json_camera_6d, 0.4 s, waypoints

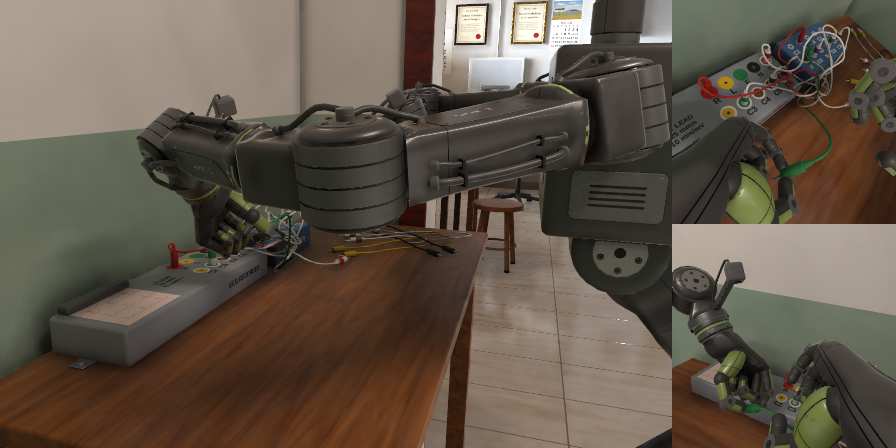R -66 -50 862, -46 85 -28, -89 -43 14, 22, tips 17 22 106, 17 73 107, 6 44 74, -10 40 66, -21 39 60. L -101 27 835, 75 57 33, 54 -24 -81, 1, tips 17 -34 106, 20 -56 108, 7 -45 63, -10 -43 56, -22 -42 51. Base. Camera 333, 1 -97 -23
{"right": {"position": [-0.066, -0.050, 0.862], "rotation": [0.003, -0.310, -0.951, -0.890, -0.433, 0.139], "gripper": 0.022, "thumb": [0.017, 0.022, 0.106], "index": [0.017, 0.073, 0.107], "middle": [0.006, 0.044, 0.074], "ring": [-0.010, 0.040, 0.066], "little": [-0.021, 0.039, 0.060]}, "left": {"position": [-0.101, 0.027, 0.835], "rotation": [0.383, -0.783, 0.490, 0.540, -0.241, -0.807], "gripper": 0.001, "thumb": [0.017, -0.034, 0.106], "index": [0.020, -0.056, 0.108], "middle": [0.007, -0.045, 0.063], "ring": [-0.010, -0.043, 0.056], "little": [-0.022, -0.042, 0.051]}, "base": [0.000, 0.000, 0.000]}

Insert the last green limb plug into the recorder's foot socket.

{"right": {"position": [-0.079, -0.028, 0.832], "rotation": [0.007, -0.318, -0.948, -0.888, -0.439, 0.140], "gripper": 0.022, "thumb": [0.017, 0.021, 0.107], "index": [0.016, 0.073, 0.107], "middle": [0.006, 0.044, 0.074], "ring": [-0.010, 0.040, 0.066], "little": [-0.020, 0.039, 0.060]}, "left": {"position": [-0.094, 0.011, 0.835], "rotation": [0.329, -0.842, 0.428, 0.424, -0.273, -0.863], "gripper": 0.000, "thumb": [0.019, -0.042, 0.102], "index": [0.021, -0.048, 0.103], "middle": [0.007, -0.045, 0.063], "ring": [-0.010, -0.043, 0.055], "little": [-0.021, -0.041, 0.052]}, "base": [0.000, 0.000, 0.000]}
